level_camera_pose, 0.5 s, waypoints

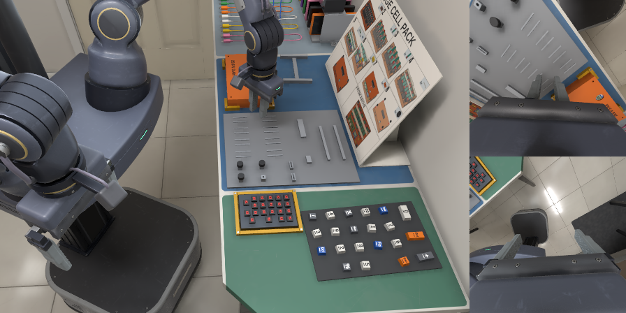R -210 500 276, 0 100 0, -40 0 -92, 110. L 67 705 737, 0 100 0, -69 0 72, 24. Base. Camera 777, 1 77 63, 100 -1 0
R448625319500600500460500408110 L517676434500600500431500572024 B500500500

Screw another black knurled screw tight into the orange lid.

L507676406499600500401499484024
